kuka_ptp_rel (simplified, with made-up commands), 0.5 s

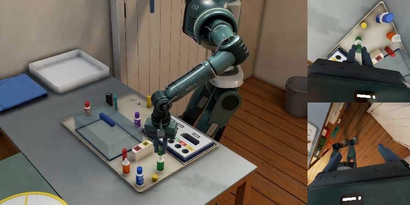R joints -7 118 27 128 123 -87 46, 306 -294 350, 0 0 -100, 0 -100 0, 110. L joints 19 101 -51 86 105 -60 60, 296 621 106, 0 0 -100, 96 -27 0, 19. Torso joints 438. Base. Camera 353 1710 985, -2 -85 -53, -100 3 0

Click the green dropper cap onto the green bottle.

L: PTP_REL {A1 -0.98, A2 -2.71, A3 -0.89, A4 -1.56, A5 -1.49, A6 2.08, A7 0.22}
L: GRIP(0.0)
